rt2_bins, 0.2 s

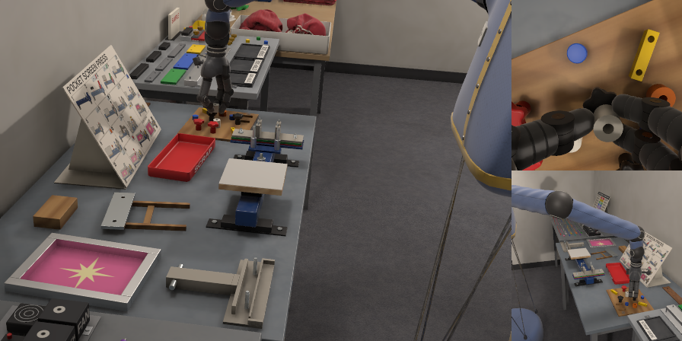R 797 -701 56, 2 0 -100, -50 -87 -1, 14, tips 0 -13 169, 15 23 174, -15 23 178. Base. Camera 476 1348 801, 8 -90 -42, -99 -11 5

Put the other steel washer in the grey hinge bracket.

0 128 128 128 128 128 128 212 128 126 129 128 130 129 128 128 128 128 128 128
